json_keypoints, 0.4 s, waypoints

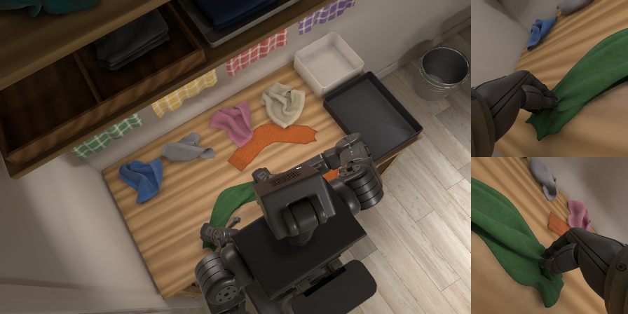R 369 -76 817, 0 0 -100, 100 7 0, 0, tips 14 30 105, 18 43 106, 6 43 106, -11 39 102, -24 41 92. L 298 189 818, 0 0 -100, -83 -56 0, 0, tips 13 -35 106, 18 -44 106, 6 -44 107, -11 -39 102, -24 -41 92. Base. Camera -47 126 2288, 36 -11 -93, -52 -85 -10
{"right": {"points": [368.9, -76.6, 937.5, 359.2, -77.0, 817.4, 379.4, -75.6, 817.5], "thumb": [13.9, 29.8, 104.8], "index": [18.5, 42.7, 105.7], "middle": [6.5, 42.5, 105.6], "ring": [-10.7, 39.0, 102.1], "little": [-23.5, 41.3, 92.0]}, "left": {"points": [297.4, 188.9, 937.7, 289.3, 183.4, 817.7, 305.9, 194.5, 817.7], "thumb": [13.4, -34.8, 105.8], "index": [18.4, -44.1, 106.1], "middle": [6.3, -44.4, 106.9], "ring": [-10.7, -39.4, 102.3], "little": [-23.7, -41.1, 92.0]}, "base": [0.0, 0.0, 0.000]}

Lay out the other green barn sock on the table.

{"right": {"points": [368.6, -76.7, 936.8, 331.7, -79.1, 816.8, 405.8, -73.9, 816.9], "thumb": [12.6, 6.0, 104.1], "index": [17.1, 73.8, 104.4], "middle": [2.8, 73.8, 104.4], "ring": [-10.9, 67.3, 103.0], "little": [-24.5, 69.3, 92.7]}, "left": {"points": [297.9, 189.0, 935.7, 265.9, 168.2, 815.8, 329.2, 209.7, 815.6], "thumb": [12.6, -2.6, 102.7], "index": [17.5, -75.3, 103.6], "middle": [2.7, -72.8, 104.1], "ring": [-10.8, -67.1, 102.8], "little": [-24.6, -70.2, 92.8]}, "base": [-0.4, 0.0, 0.000]}
